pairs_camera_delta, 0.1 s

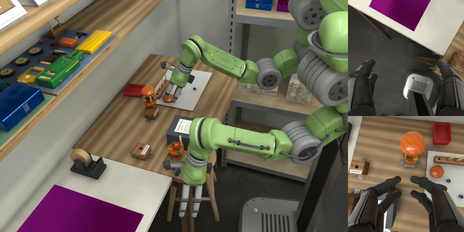R -14 -87 1350, -35 64 68, 22 -65 72, 19, tips 18 -17 147, 18 17 146, -18 18 147, -18 -18 147. L 34 232 982, -19 75 64, -8 -66 75, 126, tips 18 74 147, 18 -74 147, -18 -74 147, -18 74 147. Base. Camera 979, -7 -74 -66

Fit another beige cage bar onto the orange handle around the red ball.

R: position x=-5 y=-28 z=+42 rotation rx=+1.0 ry=+5.7 rz=+4.8 grip=+1 thumb thumb_x=+0 thumb_y=+0 thumb_z=+0 index index_x=+0 index_y=+0 index_z=+0 middle middle_x=+0 middle_y=+0 middle_z=+0 ring ring_x=+0 ring_y=+0 ring_z=+0 | L: position x=+0 y=+0 z=+0 rotation rx=-0.1 ry=+0.0 rz=+0.0 | base forward=+0 left=+0 turn_left=+0.0
